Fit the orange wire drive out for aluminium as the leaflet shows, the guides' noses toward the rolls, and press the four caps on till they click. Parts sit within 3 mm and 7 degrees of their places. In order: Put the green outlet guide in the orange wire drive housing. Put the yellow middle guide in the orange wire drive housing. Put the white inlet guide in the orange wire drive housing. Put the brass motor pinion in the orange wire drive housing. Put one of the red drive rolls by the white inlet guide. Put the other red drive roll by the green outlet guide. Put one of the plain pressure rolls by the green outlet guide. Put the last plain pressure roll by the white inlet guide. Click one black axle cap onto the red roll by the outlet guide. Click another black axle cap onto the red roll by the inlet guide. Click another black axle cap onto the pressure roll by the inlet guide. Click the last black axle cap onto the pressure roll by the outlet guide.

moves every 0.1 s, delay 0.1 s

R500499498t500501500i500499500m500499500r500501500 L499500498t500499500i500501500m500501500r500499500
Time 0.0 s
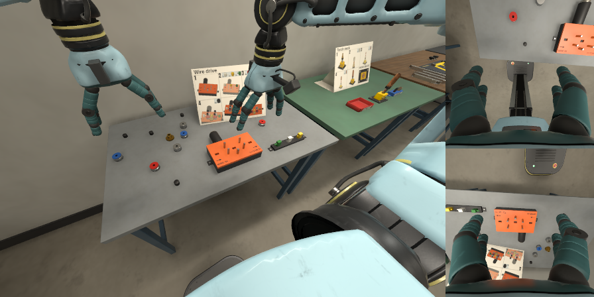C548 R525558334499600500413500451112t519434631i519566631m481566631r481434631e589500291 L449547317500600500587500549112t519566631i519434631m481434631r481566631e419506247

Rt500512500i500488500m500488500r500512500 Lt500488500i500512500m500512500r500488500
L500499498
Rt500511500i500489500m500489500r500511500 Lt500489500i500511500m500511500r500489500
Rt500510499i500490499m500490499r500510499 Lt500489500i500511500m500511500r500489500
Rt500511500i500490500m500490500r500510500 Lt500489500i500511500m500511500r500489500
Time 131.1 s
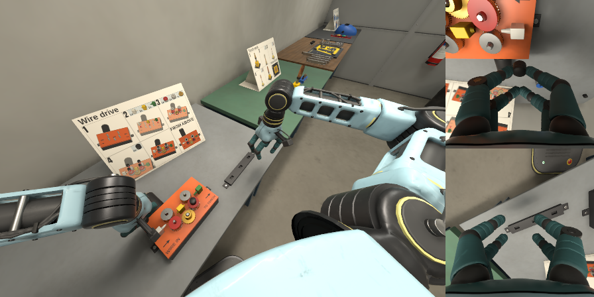C548 R539602340500600500412500452044t518470631i519530631m481530631r481471631e606548302 L445607283472594520440499420016t519516630i519484631m481494627r481506627e393535241

L544506500t500488496m500508496
L529508499
L516509499
L506507499
Lt500488495i500519491r500493496
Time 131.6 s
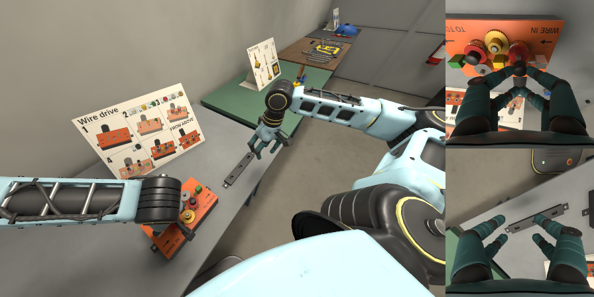C548 R539602340500600500412500452044t518470631i519530631m481530631r481471631e606548302 L461609283472594520440499420016t519516630i519484631m481494627r481506627e405537254

hold
Lt500489496i500519492m500507497r500493497
Lm500507496
Lt500488496i500520491m500508496r500491496
hold
hold
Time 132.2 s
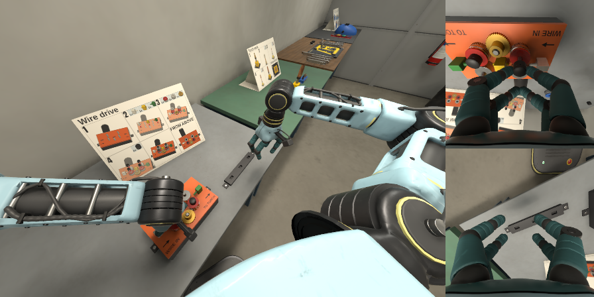C548 R539602340500600500412500452044t518470631i519530631m481530631r481471631e606548302 L461610284473594520440500420016t519516630i519484631m481494627r481506627e405537255

hold
Li500519491m500507496r500493496
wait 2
L500501499t500489496i500518492m500506497r500494497
L500502499
L500504499
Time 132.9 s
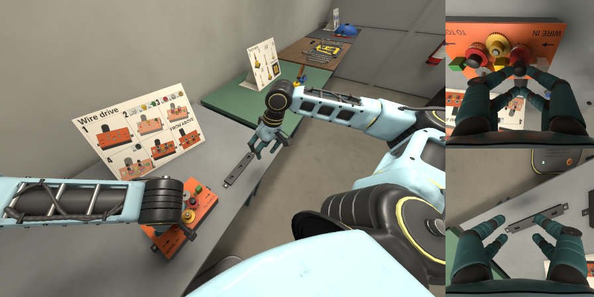C548 R539602340500600500412500452044t518470631i519530631m481530631r481471631e606548302 L462610284473594520440500420016t519516631i519484630m481494627r481506627e405537255

L499505499i500519492m500507497r500493497
L499506499
L499506499t500485494i500523489m500511494r500489494
L500507498t500479489i500532481m500520487r500480487
L500507498t500478489i500533481m500521486r500479486
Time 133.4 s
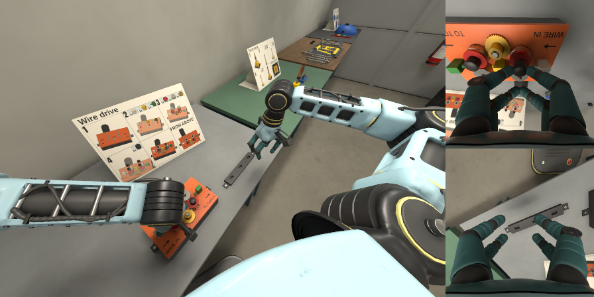C548 R539602340500600500412500452044t518470631i519530631m481530631r481471631e606548302 L461612284473594520440500420016t519516631i519484630m481494627r481506627e405538255

L500507498t500477489i500535480m500522486r500478486
L499506499
L499506499
L500507499
L500508499
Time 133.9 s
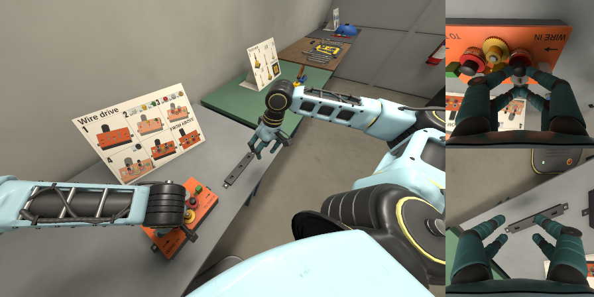C548 R539602340500600500412500452044t518470631i519530631m481530631r481471631e606548302 L461615284473594520440500420015t519515630i519484631m481495626r481505626e406540256

L500509499
hold
hold
L500507499
hold
